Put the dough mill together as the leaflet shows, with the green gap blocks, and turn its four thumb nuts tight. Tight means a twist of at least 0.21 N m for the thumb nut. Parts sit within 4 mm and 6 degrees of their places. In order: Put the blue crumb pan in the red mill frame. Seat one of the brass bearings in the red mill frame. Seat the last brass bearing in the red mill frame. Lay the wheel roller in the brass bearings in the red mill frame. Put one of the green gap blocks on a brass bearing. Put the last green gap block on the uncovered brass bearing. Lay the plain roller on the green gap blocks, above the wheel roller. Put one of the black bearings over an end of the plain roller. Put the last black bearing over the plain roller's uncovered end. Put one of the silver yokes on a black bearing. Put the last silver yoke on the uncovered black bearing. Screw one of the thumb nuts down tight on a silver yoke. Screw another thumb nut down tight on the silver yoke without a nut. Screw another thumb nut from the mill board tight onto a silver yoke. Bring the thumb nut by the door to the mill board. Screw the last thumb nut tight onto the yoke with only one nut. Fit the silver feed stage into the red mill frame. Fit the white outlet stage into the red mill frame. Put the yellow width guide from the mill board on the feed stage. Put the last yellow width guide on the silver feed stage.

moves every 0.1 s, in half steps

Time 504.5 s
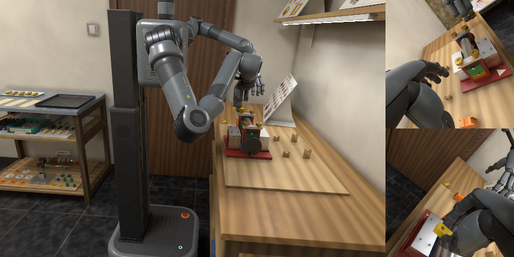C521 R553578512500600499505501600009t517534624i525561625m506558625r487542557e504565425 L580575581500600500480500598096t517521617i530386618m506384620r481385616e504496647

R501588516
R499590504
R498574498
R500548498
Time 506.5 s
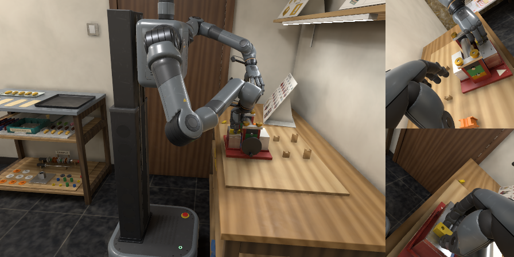C521 R553603515499600503493497600009t517534624i525560625m506558625r487542557e498568426 L579575581500600500480500598096t517521617i530386618m506384620r481385616e504496647

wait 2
Lt500499501i500501501m500501500r500502501
Lt500497503i500504503m500503502r502518503
Lt500494504i499506504m500506503r505557492
Lt500492504i499508504m500507504r506570463
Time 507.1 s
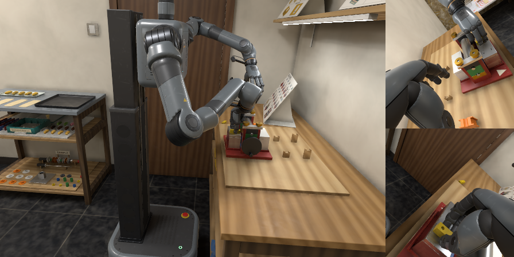C521 R553603515499600503493497600009t517534624i525560625m506558625r487542557e498568426 L579575581500600500480500598096t517519619i530388621m506387622r483409619e504496647

Lm500506503r504550452
Li500503501r501520461
hold
Lr500501494
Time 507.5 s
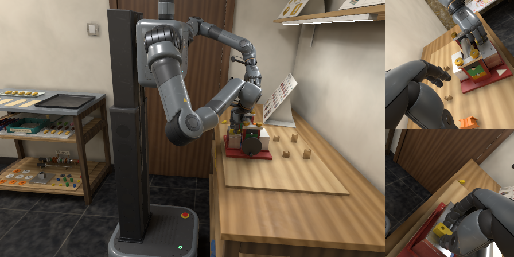C521 R553603515499600503493497600009t517534624i525560625m506558625r487542557e498568426 L579575581500600500480500598096t517513622i529394623m506393624r487460570e504496647

Lr500500497
Rt501511497i500494498m500494498r500501500 Lt500491501i499507501m500503500
Rt500504499i500498499m500498499r500501500 L497504504500506500500t500486501i499513501m500509500
R500498500t500499500i500501500m500501500r500499500 L492512507500516500500t500483501i499515501m500512500
